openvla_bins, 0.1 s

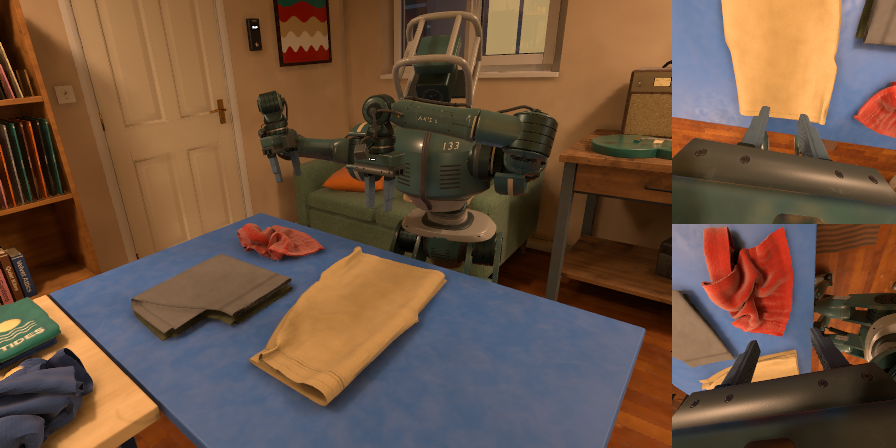R -140 -145 1252, 22 94 24, 59 -33 74, 71. L 98 -45 968, 3 94 33, -71 -21 67, 40. Base. Camera 1311, -6 -93 -37

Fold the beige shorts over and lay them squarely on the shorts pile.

130 131 120 130 127 129 164 129 132 126 128 135 131 104 128 128 128
